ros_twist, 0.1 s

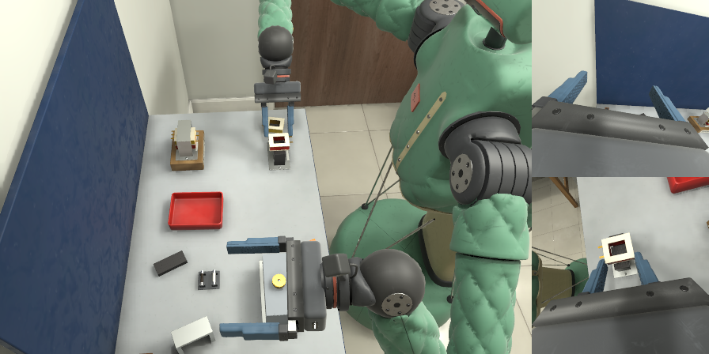R 492 22 62, -5 65 -76, 100 7 0, 48. L 558 528 301, 100 1 -7, 1 -100 -9, 110. Camera 510 755 852, 1 -60 -80, -100 -2 0

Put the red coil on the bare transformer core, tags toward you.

right_twist: {linear: {x: -0.003, y: 0.000, z: -0.015}, angular: {x: 0.00, y: 0.00, z: 0.00}}
right_gripper: {position: 0.036}
left_twist: {linear: {x: 0.000, y: 0.000, z: 0.000}, angular: {x: 0.00, y: 0.00, z: 0.00}}
left_gripper: {position: 0.110}
